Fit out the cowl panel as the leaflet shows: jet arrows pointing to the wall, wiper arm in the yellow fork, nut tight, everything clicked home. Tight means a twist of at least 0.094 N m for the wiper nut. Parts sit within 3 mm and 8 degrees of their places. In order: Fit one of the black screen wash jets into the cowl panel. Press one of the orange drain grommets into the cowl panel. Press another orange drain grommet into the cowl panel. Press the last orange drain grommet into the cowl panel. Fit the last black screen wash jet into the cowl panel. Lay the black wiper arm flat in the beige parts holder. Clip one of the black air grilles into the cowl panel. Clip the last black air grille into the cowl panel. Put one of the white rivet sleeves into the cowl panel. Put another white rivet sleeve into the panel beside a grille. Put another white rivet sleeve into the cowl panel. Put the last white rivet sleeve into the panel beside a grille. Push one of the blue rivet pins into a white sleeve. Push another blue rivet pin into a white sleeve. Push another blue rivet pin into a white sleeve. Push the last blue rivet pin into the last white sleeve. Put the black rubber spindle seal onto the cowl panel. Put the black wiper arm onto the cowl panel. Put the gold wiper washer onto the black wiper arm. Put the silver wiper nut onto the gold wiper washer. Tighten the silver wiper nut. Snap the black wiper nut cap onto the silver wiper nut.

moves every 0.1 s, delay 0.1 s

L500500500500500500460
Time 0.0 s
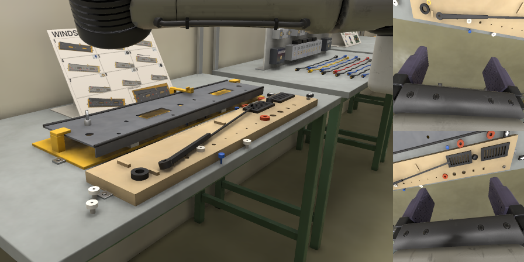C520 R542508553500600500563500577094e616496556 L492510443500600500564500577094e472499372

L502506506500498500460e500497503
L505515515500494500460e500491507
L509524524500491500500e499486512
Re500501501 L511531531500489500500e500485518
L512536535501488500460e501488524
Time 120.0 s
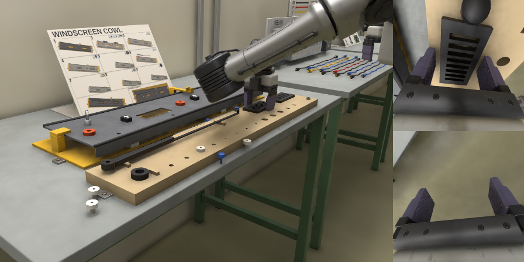C520 R665549584500600500593500538094e745517573 L553584541500600500578500437071e514545470

L500500500500500500460
L500500500500500500460
L500500500500500500490
L500500500500500500490
L500500500500500500490
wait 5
L500498500
L500496500
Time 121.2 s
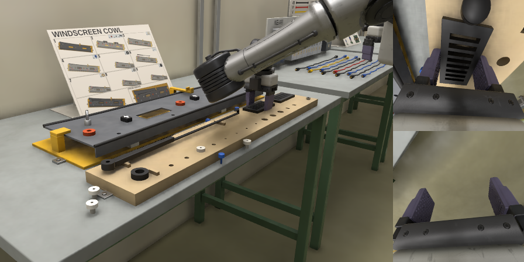C520 R665549584500600500593500538094e745517573 L553584541500600500578500437056e514545470

L500495500
L500495500
L500495500
L500493501
L500483501
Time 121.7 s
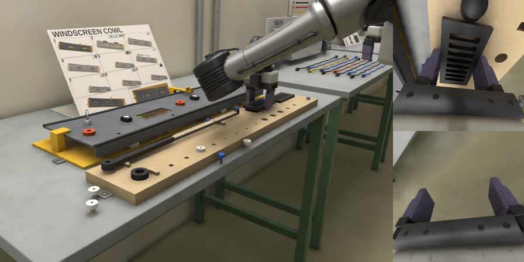C520 R665549584500600500593500538094e745517573 L553582541500600500578500438056e514544470

L498472502
L490471510501500501500
L480478519502500501500
L472486528503500502500
L467491533504499502500
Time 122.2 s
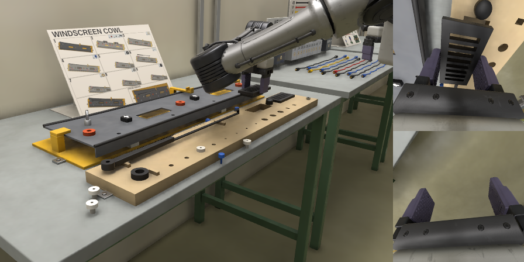C520 R665549584500600500593500538094e745517573 L546569549498600502578503437056e512538475

L466495536504499503500
L465496536504500503500
L466498535504500503500
L469499532504500503500
L475502525504500503500
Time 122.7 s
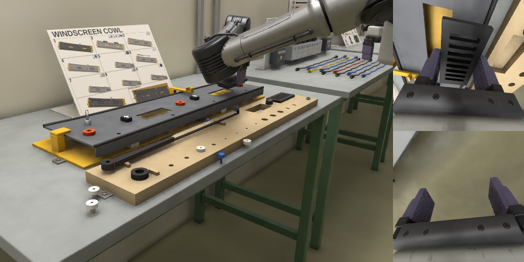C520 R665549585500600500593500538094e745517573 L528568567494599509578510438056e513535484

L482504518504500503500
L490504510
hold
hold
hold
hold
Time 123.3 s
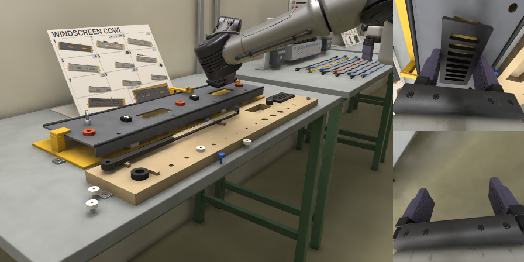C520 R665549584500600500593500538094e745517573 L523569572492599512578514439056e514534486

L500509499
L500518499
L500518499
L500510500
L499504500
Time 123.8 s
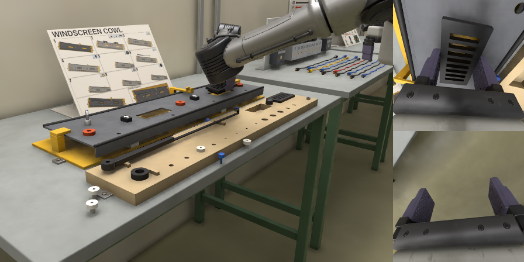C520 R665549584500600500593500538094e745517573 L523575571492599512578514439056e515536485

L499502499499500500500
L499502498498500501500
L500502499497500502500
L501502499497500502500
L502501499497500499500
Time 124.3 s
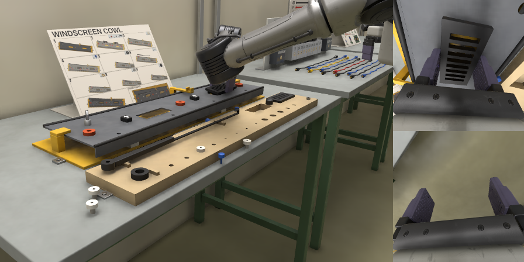C520 R665549585500600500593500537094e745517573 L523576571490599509577514438056e515537486

L501501499496500496500
L500501500494500493500
L500502500494500493500
L500503500496500495500
L500506500498500497500
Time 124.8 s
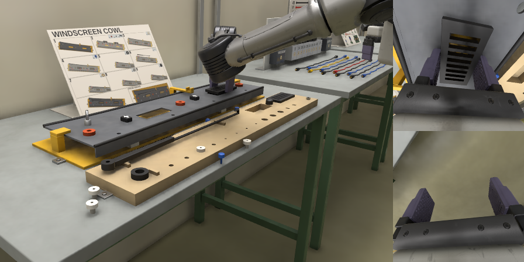C520 R665549585500600500593500538094e745517573 L523577571499600501578501438056e517536490

L500509500
L500507500
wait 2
L500502499
L500499500
hold
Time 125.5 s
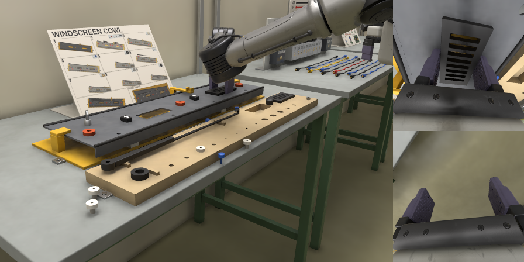C520 R665549585500600500593500538094e745517573 L523578571500600500578500438056e517537490

R500500500
hold
hold
hold
L500500500500500500514
L500501500500500500510
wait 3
L500500500
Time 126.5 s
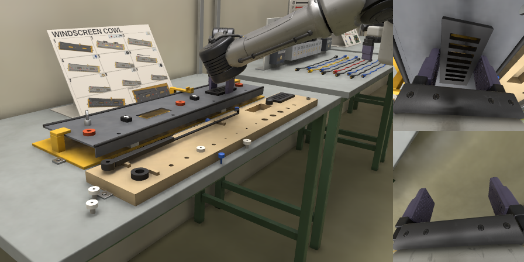C520 R665549585500600500593500538094e745517573 L523578571500600500578500438064e517537490

hold
hold
L500494500
L502488500500500500505
L514483500
L528484501
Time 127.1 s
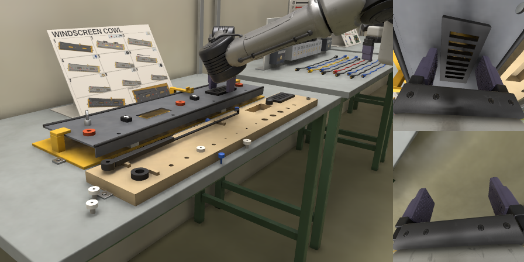C520 R665549585500600500593500538094e745517573 L524575571500600500578500438066e517536490

L542488501
L549494501
L552498501
L552499501e512505515
L552498501e509497517
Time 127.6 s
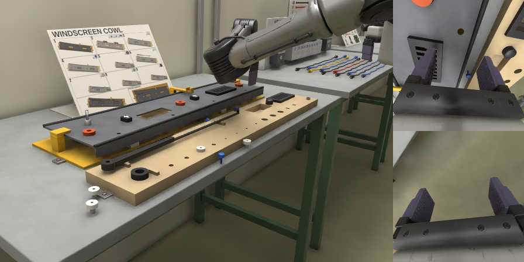C520 R665549585500600500593500538094e745517573 L547570572500600500578500438071e522539496

L551498502e511497518
L549499502e513497519
L546501501500501499500e513496519
L536503501e512499515
L525505500
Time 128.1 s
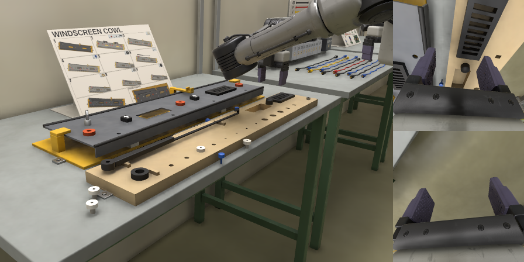C520 R665549585500600500593500538094e745517573 L572570572500600500578500437071e528537506

L514504500
hold
hold
hold
hold
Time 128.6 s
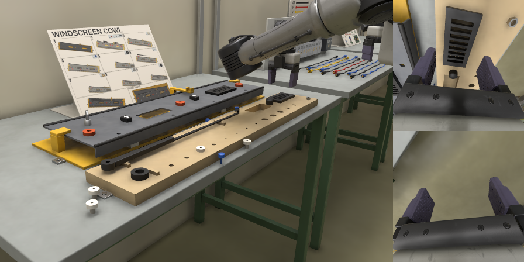C520 R665549585500600500593500538094e745517573 L578571572500600500578500437071e530538507

L500509500
L500518500
L501524500
L501523501500499501500
L501520501
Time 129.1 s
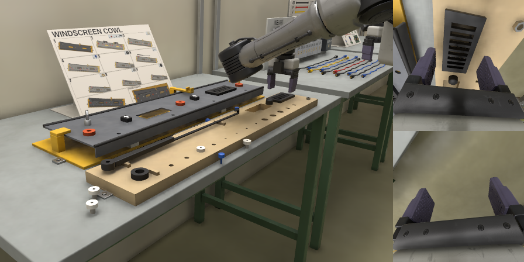C520 R665549585500600500593500538094e745517573 L578578572500600500578500437071e531541506

L500515501
L500508500
hold
hold
L500500500500500500460
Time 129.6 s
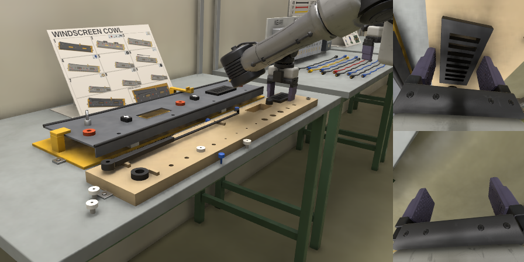C520 R665549585500600500593500538094e745517573 L578584573500600500578500438071e532543505

L500500500500500500460
L500500500500500500460
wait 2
L500500500500500500460
L500500500500500500490
L500500500500500500490
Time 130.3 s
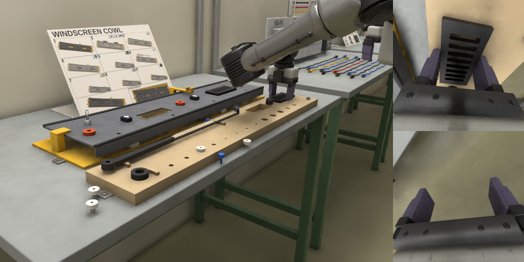C520 R665549585500600500593500538094e745517573 L578584573500600500578500438056e532543505

L500500500500500500490
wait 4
L500491500
L500482500
L499475501
L497474499
L487477492
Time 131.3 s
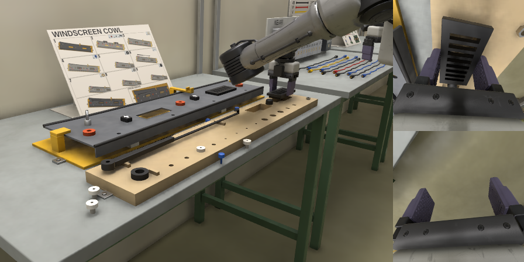C520 R665549585500600500593500538094e745517573 L578578573500600500578500438056e532541506

L474481483
L461488476500500501500
L455494471500500502500
L454497470501500502500
L455498471
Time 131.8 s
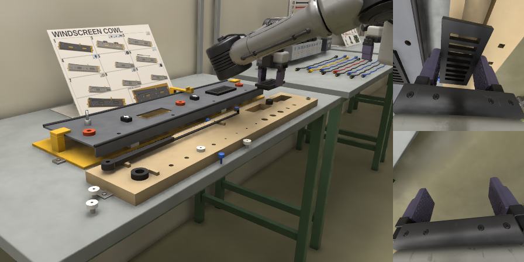C520 R665549585500600500593500538094e745517573 L563569564498600501578502438056e520536496

L454499471500500502500
L454499471500500502500
L454499470500500502500e478482457
L453499470
L453498471501500502500
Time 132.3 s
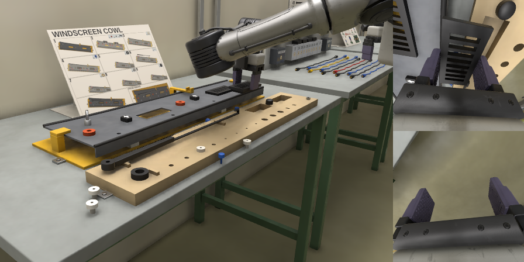C520 R665549585500600500593500538094e745517573 L539569548495600502578505438056e507530474

L454499471
L455499471500500502500
L454498471500500502500
L454498471501500502500
L453498470501500502500
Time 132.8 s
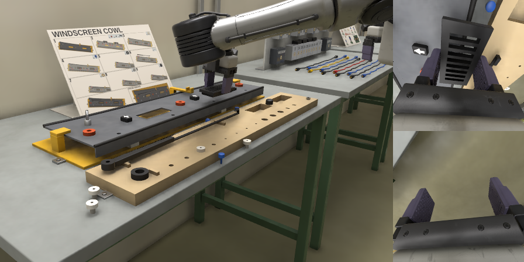C520 R665549585500600500593500538094e745517573 L512568532492600503578508438056e500518448

L454499470501500502500
L454498471
L454499471500500502500
L454499471500500502500
L455499471501500502500
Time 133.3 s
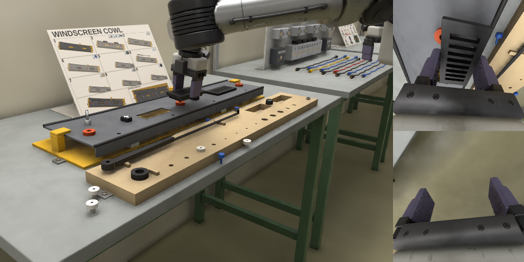C520 R665549585500600500593500538094e745517573 L488567516489599504577511437056e500508433

L459500473501500502500
L467503478
L476505485500500502500
L487504492
hold
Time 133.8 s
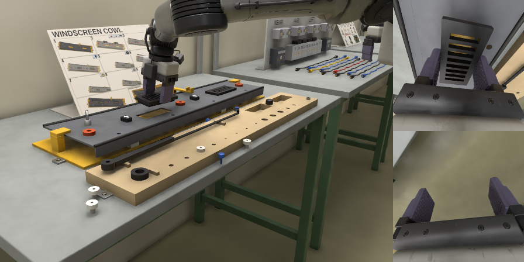C520 R665549585500600500593500538094e745517573 L471568505487599505577514438056e500503427

hold
hold
hold
L500509500
L500518500
L500518500
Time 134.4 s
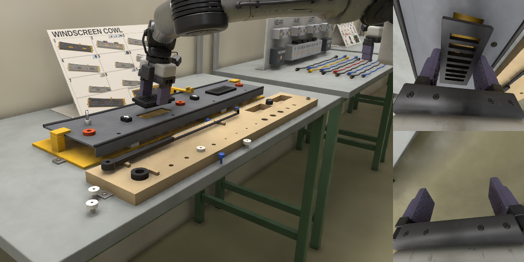C520 R665549585500600500593500538094e745517573 L470571505486599505577514438056e500504427

L500511500501500500500
L500504501
L501501501501500499500
L501501501502500498500
L500502500503500497500
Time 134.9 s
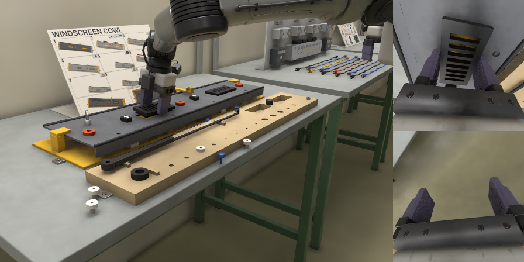C520 R665549585500600500593500538094e745517573 L470575505487599506577514438056e500505428

L501501499
L501500498499500497500
L501501499496500495500
L500502500495500493500
L500503500495500494500
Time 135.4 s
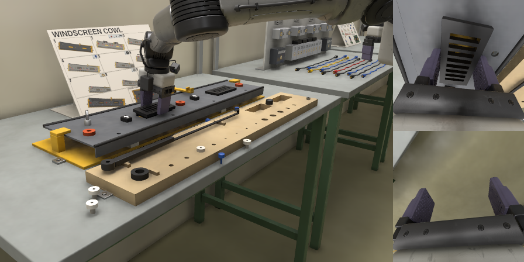C520 R665549585500600500593500538094e745517573 L471576505494600505578508438056e500507429

L500503500496500495500
L500506500497500497500
L500509500
L499508500
hold
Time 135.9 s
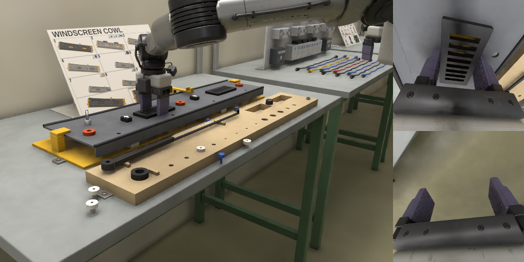C520 R665549585500600500593500538094e745517573 L470578505500600500578500438056e500509432

hold
hold
L500502500
L500499500
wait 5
L500500500500500500514
L500500500500500500510
hold
hold
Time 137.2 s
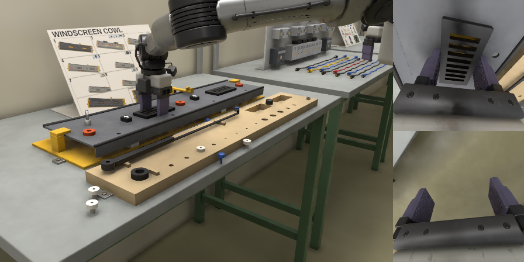C520 R665549585500600500593500538094e745517573 L470578505500600500578500438056e500509432

hold
hold
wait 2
L500495500
L499488497500499500466
L497484485500494500500
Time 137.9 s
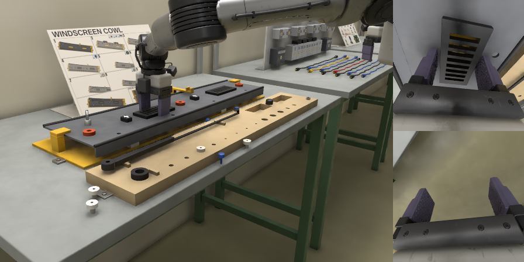C520 R665549585500600500593500538094e745517573 L470577505500600500578500438066e500509432

L494484470500488500500
L491490457500482500500
L490496450500478500500
L491499448500477499500
L490500447500477499500e510470475
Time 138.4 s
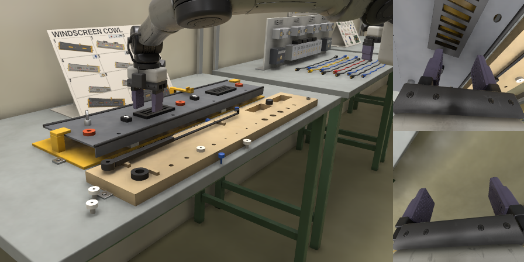C520 R665549585500600500593500538094e745517573 L467572489499600500591501458045e502496420

L490501447500477500500
L490501448500477500500
L490500447500477500500
L490500448500477500500
L490501447500477500500
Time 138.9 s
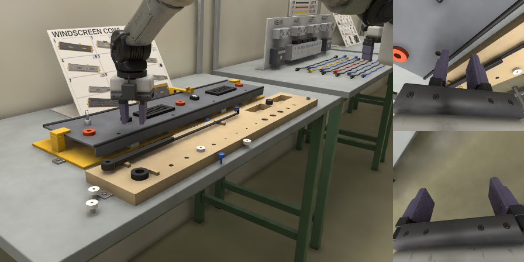C520 R665549585500600500593500538094e745517573 L462572461500600500600500499032e508482409

L490501448500477500500
L490501448500477500500
L490500448500477500500
L490500447499478500500
L491501448499478500500
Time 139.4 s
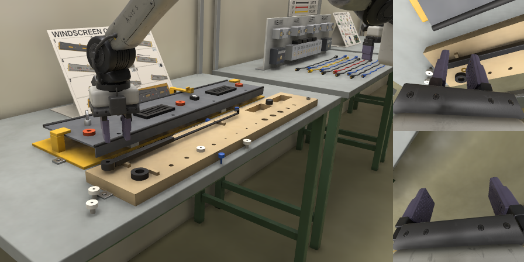C520 R665549585500600500593500538094e745517573 L456572434500600501591500541032e512474403

L491502450500477500500
L491503453500477500500
L493505462500480500500
L495506474500484500500
L497504486500491500500
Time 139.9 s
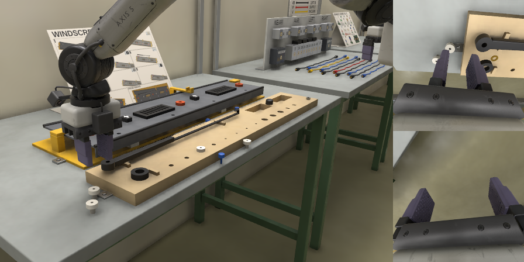C520 R665549584500600500593500538094e745517573 L452574407500600501566500575032e514476400

hold
hold
hold
L501505500
L502511500
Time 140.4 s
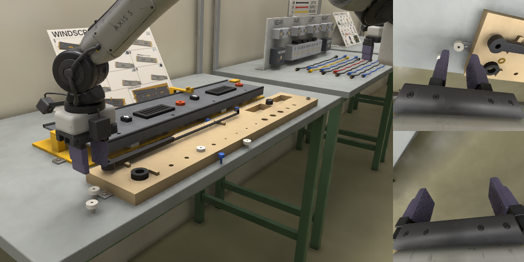C520 R665549585500600500593500538094e745517573 L451575405500600500562500578032e514476400

L502520500
L501525500
L500524500
L500519500
L500511500
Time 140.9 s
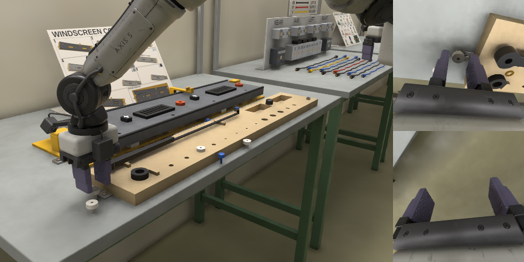C520 R665549585500600500593500538094e745517573 L452586405500600501562500578032e511483403

hold
hold
L500500500499500500468
L500500500
L500500500
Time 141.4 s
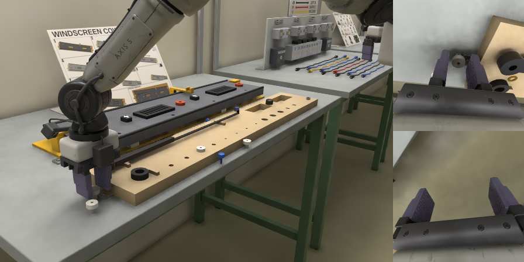C520 R665549585500600500593500538094e745517573 L452587405500600500562500578032e510484403

hold
hold
hold
hold
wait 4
Le503505493
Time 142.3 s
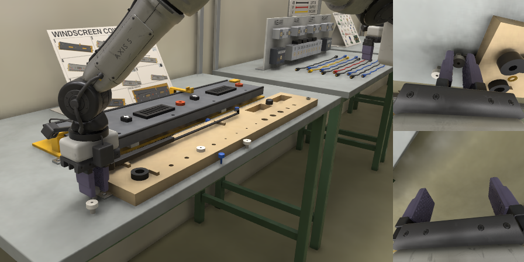C520 R665549585500600500593500538094e745517573 L452587405500600500562500578019e510484403

Le506506489
Le505508489
Le505506491
Le506508490
Le506508490
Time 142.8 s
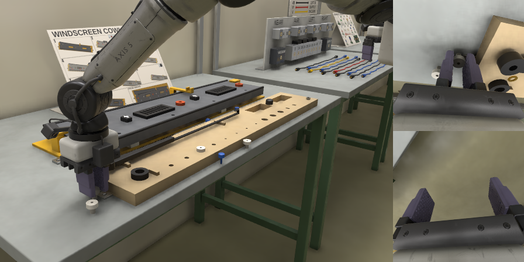C520 R665549585500600500593500538094e745517573 L452587405500600500562500578019e513488398

L500500500e506511489
Le506510490
Le507510490
Le508512489
Le507513489
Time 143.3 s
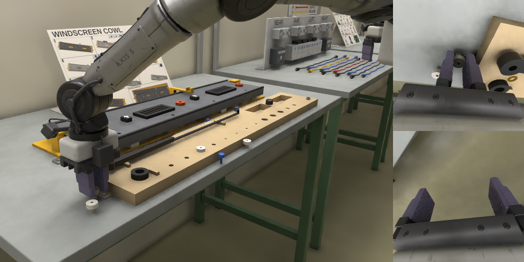C520 R665549585500600500593500538094e745517573 L452587405500600500562500578019e517493392

Re500499500 Le507513491
Le507513492
Le509515491
hold
hold
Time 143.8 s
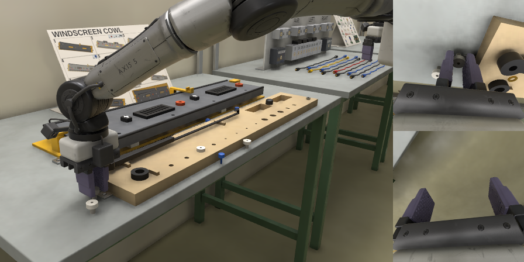C520 R665549585500600500593500538094e745517573 L452587405500600500562500578019e520499389

hold
hold
hold
L500487500
L500474500
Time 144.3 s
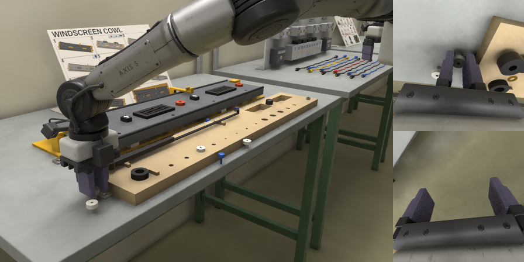C520 R665549585500600500593500538094e745517573 L452587405500600500562500578019e520500388

L500465499
L500464502
L500470516499500501500
L500478531498500502500e498493502
L501487545497500502500e493496508
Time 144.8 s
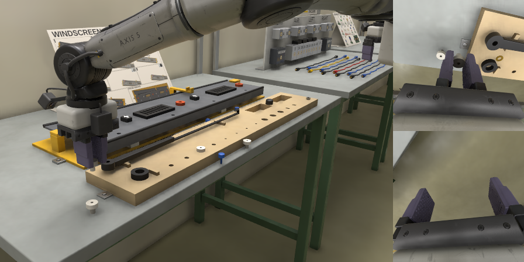C520 R665549584500600500593500538094e745517573 L452571407499600499562501578019e524494384

L501494551497500503500e487498514
L502497554496500503500e485497518
L502498554496500503500e483499521
L501498554496500503500e481503524
L501498553496500503500
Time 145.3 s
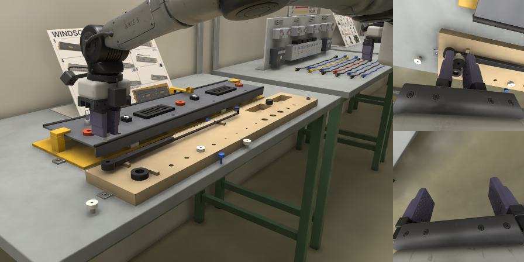C520 R665549585500600500593500538094e745517573 L453567436493599492562511578019e515493394

L501499552496500503500
L502501548496500503500
L501503539497500503500
L501505528497500503500
L500503514
